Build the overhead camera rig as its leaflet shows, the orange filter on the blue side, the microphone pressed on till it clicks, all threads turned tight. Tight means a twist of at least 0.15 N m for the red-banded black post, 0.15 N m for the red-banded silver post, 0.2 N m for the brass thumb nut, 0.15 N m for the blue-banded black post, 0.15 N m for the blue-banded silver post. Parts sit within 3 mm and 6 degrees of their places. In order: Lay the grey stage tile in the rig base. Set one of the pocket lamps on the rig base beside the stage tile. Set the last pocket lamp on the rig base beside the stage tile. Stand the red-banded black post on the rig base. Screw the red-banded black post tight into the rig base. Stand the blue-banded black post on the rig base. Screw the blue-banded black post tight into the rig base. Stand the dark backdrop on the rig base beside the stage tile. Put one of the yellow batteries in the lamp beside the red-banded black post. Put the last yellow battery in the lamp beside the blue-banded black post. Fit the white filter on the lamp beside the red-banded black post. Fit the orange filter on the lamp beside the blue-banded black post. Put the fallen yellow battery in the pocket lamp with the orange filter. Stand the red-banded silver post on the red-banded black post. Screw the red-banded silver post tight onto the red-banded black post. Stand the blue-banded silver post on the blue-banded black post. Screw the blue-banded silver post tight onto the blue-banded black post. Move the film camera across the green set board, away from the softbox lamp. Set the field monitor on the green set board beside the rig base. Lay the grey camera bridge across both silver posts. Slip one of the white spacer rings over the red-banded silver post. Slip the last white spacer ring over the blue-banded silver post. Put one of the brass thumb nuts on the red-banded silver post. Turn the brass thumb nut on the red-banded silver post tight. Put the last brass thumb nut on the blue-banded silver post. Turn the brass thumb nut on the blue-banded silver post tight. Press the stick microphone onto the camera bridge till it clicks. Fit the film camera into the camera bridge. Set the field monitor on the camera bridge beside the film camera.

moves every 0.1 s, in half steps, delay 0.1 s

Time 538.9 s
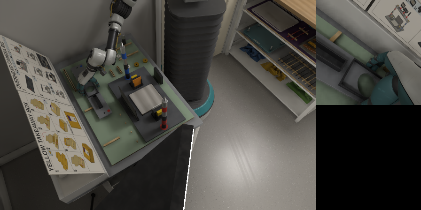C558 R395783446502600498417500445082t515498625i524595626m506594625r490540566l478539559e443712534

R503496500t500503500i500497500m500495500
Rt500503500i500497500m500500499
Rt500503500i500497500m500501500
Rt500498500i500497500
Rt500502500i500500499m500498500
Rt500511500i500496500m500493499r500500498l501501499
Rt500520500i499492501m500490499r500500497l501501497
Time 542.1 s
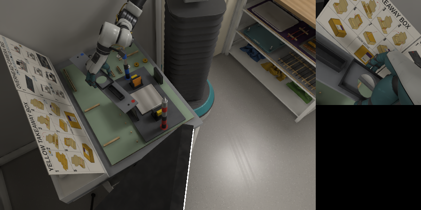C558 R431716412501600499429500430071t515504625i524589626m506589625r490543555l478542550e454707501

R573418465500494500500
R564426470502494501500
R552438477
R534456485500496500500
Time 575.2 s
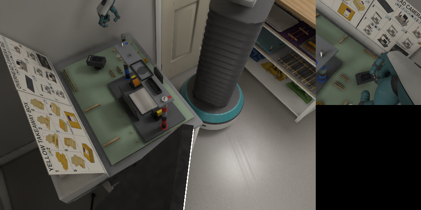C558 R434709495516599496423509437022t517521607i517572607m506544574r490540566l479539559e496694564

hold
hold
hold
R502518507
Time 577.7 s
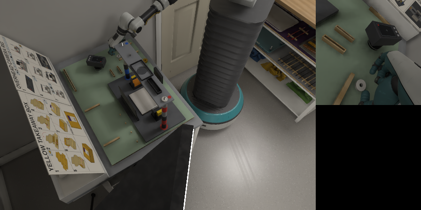C558 R429779513500600500418500443022t517521607i517572607m506544574r490540566l479539559e515716572

hold
R502496501
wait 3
R503516500
R503534500
R504540498
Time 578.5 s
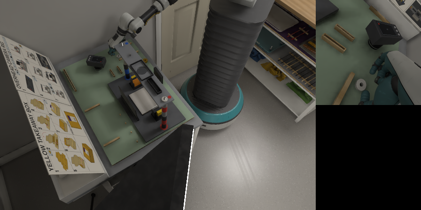C558 R429782513500600500418500443022t517521607i517572607m506544574r490540566l479539559e515717571

R501530498
R503516500
hold
R502496501
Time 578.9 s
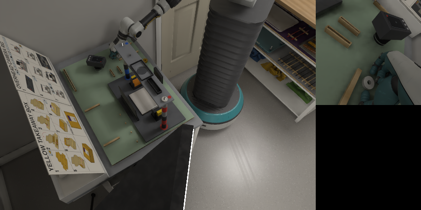C558 R429788513500600500418500443022t517521607i517572607m506544574r490540566l479539559e516718567

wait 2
Rt500505500i500495501
hold
Ri500495500
Rt501502500i501495500
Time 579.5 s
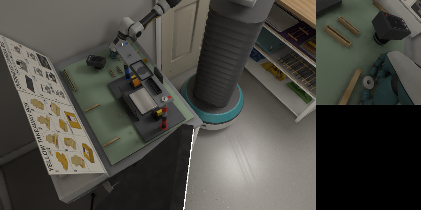C558 R429788513500600500418500443017t517524607i517569608m506544574r490540566l479539559e516718567

Rt501502500i501495500
Rt501502500i501495500
Rt500503500i500495500
Rt500500499i500498499
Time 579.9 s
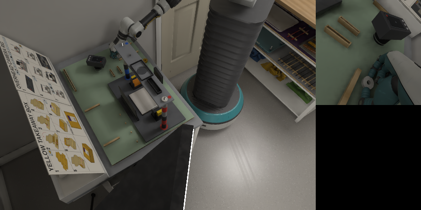C558 R429788513500600500418500443012t518527607i518563608m506544574r490540566l479539559e516718567

R503498500t500503498i501497498m500500497r500500497l500500498
R503500500
R503500500t500504499i501495498m500500497r500500497l501500497
Rm500500497r500500497
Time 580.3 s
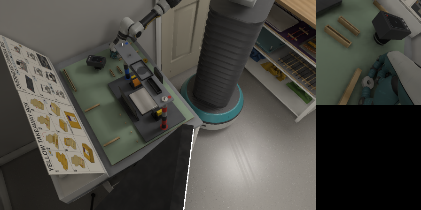C558 R429788513500600500418500443010t518528606i518563608m506544572r490540564l479539558e516718566

Rm500500497r500500497l501501498
Rm500500497r500500497l500500498
hold
Rm500500497r500501498l500500498
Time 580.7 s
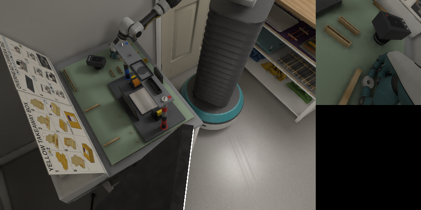C558 R429788513500600500418500443010t518528607i518563608m506544568r490540560l479540554e516718566

hold
hold
R503474500m500501499r500501499l500501499
R503448500
R502416497499498502500
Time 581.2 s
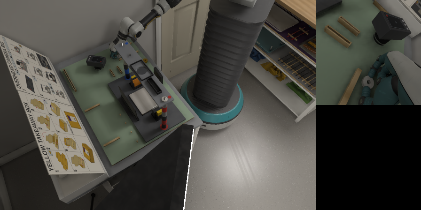C558 R429787513500600500418500443010t518528607i518563608m506544565r490541559l478540553e516718567

R507402490r500501499
R511388481500496500500
R516388472501496498500
R517392460501494498500
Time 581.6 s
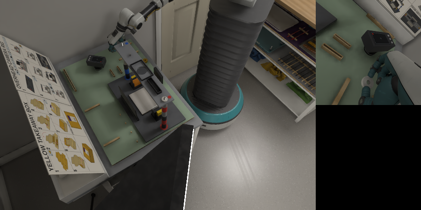C558 R430769511500600500418499442010t518528607i518563608m506545565r490542557l478541552e512714576

R521398451500494500500
R526402442500492500500
R526406437500492500500
R527408433500490500500
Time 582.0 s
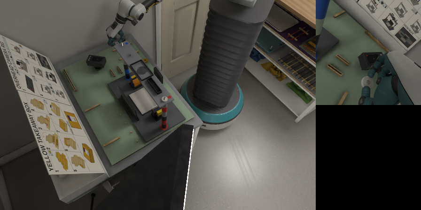C558 R434749502499600500421500439010t518528607i518563608m506545565r490542557l478541552e508710575

R530408433500490500500
R530408433501490498500
R530406433500490500500
R529408434498492499500
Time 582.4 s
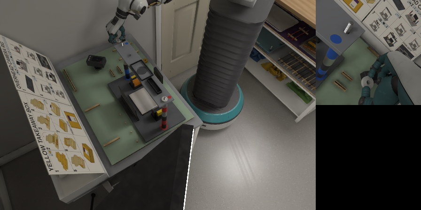C558 R439731489500600500425500434010t518528607i518563608m506545565r490542557l478541552e507710562

R529410434500492500500
R528410436500492500500
R528420439500490500500
R523462452
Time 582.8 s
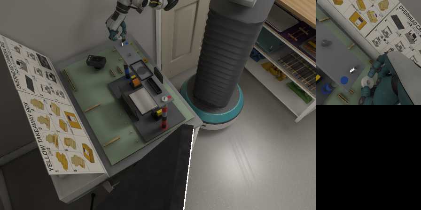C558 R444713475500600500429500429010t518528607i518563608m506545565r490542557l478541552e508706543

R517502468500496500500
R511518486500498500500
hold
hold
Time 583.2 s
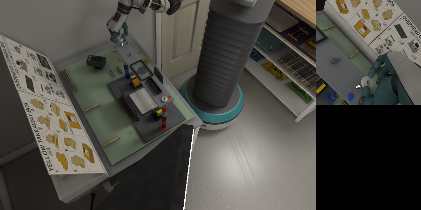C558 R448711468500600500432500427010t518528607i518563608m506545565r490542557l478541552e510705534

hold
hold
R503500500501500498500
R502504501504500495500
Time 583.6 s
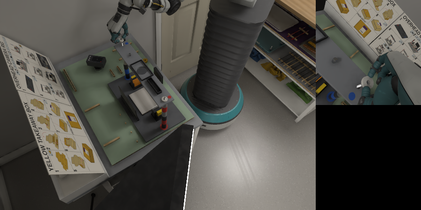C558 R448711468500600500432500427010t518528607i518563608m506545565r490542557l478541552e510705534

R502508501505500496500
R502506501505500496500
R504504501
hold
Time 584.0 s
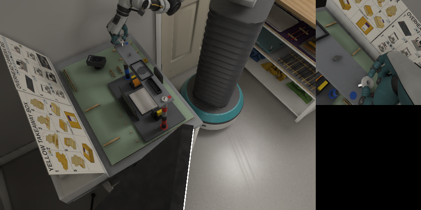C558 R447713468503600503432505427010t518528607i518563608m506545565r490542557l478541552e510705533

hold
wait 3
R502498501
R503500502
R503502502
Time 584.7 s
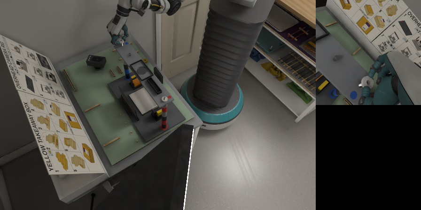C558 R447713468503600503432505427010t518528607i518563608m506545565r490542557l478541552e510704533

R504502501
R503502500
R504502501
R504502501
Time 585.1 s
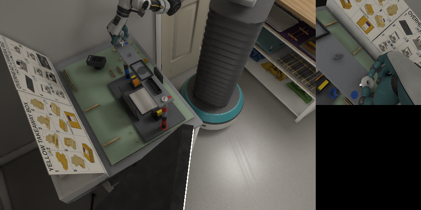C558 R448714468503600503432505427010t518528607i518563608m506545565r490542557l478541552e511705533

hold
hold
R502496501
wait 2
R504498501
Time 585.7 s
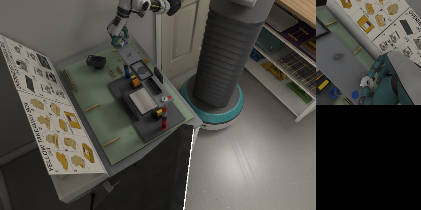C558 R447715468503600503432505427010t518528607i518563608m506545565r490542557l478541552e511705533

R504502501
R504506501
R502508501
R502508501
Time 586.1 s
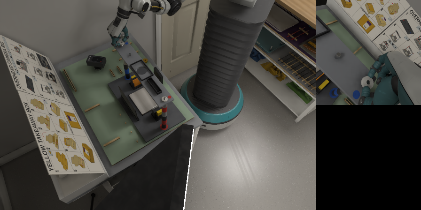C558 R448716468503600503432505427010t518528607i518563608m506545565r490542557l478541552e511706534

R503506500
R504506501
R504508501
R503506502
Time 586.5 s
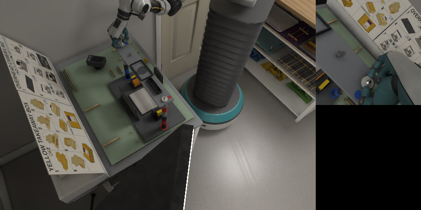C558 R448719468503600503432505427010t518528607i518563608m506545565r490542557l478541552e511707534

hold
hold
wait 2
Ri500496498
Rt500501499i500499499
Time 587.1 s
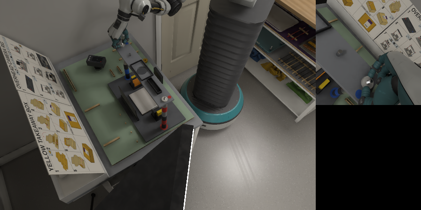C558 R448719468503600503432505427010t518528607i518563608m506545565r490542557l478541552e512707535

Rt500499500i500501500
Rt500496500i500503500
Rt500494501i500505500
Rt499492501i499508500m500499504r500499504l501499502
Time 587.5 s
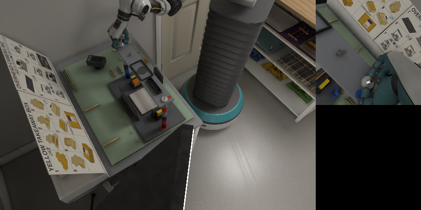C558 R448719468503600503432505427014t518526607i518566608m506545565r490542557l478541552e512707535

Rt499497499i499506499m500500506l501498503
Rm500500506l500499505
Rm500500505r500500502
Rr500500502l500500503
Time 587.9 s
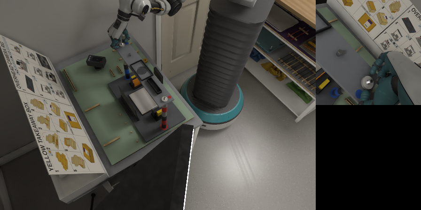C558 R447719468503600503432505427022t517521607i517572607m506544571r490541561l478539557e512707535

hold
Rm500500501r500500502l501500502
Rr500500502
hold
Rr500499501
Rr500499501
R504496501
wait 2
R502472504499502502500
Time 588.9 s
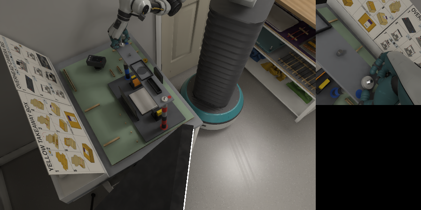C558 R448719468503600503432505427022t517522606i517572607m506544574r490540566l479539560e512707535

R500448510497506500500
R495442524496518502500
R491458538495528504500
R489476542496530505500
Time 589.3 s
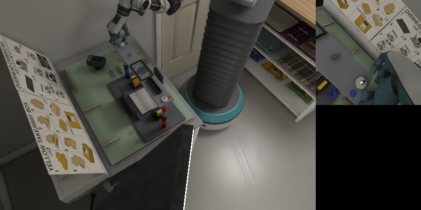C558 R447712470503600501428503431022t517522606i517572607m506544574r490540566l479539560e510705535

R491488536496524505500
R496496519499514502500
hold
hold
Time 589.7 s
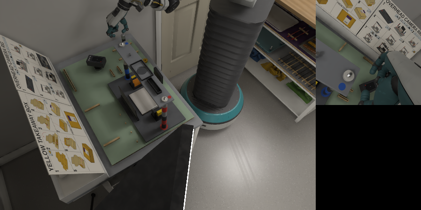C558 R445710477500600499417499444022t517522606i517572607m506544574r490540566l479539560e509707540

hold
hold
Rt500500501i500501502m500500501
R503496502t500495509i500507511m499500512
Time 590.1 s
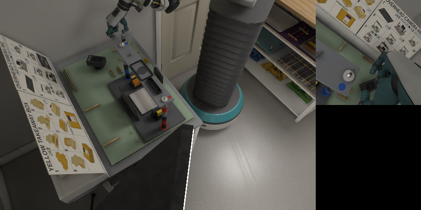C558 R444710476501600499417500444022t517522606i517573607m506544574r490540566l479539560e509706540

Rt501484516i501520517m498513534
Rt501473515i504526513m499544546
Rt498473507i505522504m501557535
Rt498484501i506511500m502540514
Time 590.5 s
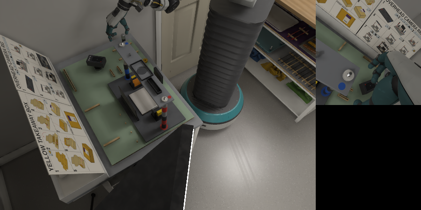C558 R444710477501600499417500444070t518499624i519598625m504571620r490540566l479539560e509706540

Rt498493498i504505499m501523501
Ri502501500
Rm500506500
hold
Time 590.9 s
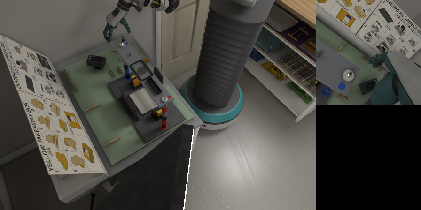C558 R444710477501600499417500444096t516489623i524606624m506605625r490540566l479539560e509706540

Rt500499500
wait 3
R502504517498508503500t500516502i500491501m500490500
R504516535496516505500t500518502i500488501m500488500
R508540556496520505500t500515501i500487500m500489500
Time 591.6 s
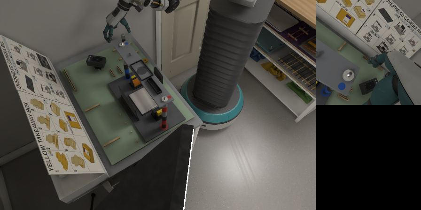C558 R444710477500600498416499445096t515491624i524603625m506604625r490540566l479539560e509707541

R515560564498518503500t500512500i500489500m500488500
R526580559502508501500t499513500i500488500m500488500
R534588548504496501500t499507500i500488500m500488500
R544594535507484498500t500504500i500495500m500494500
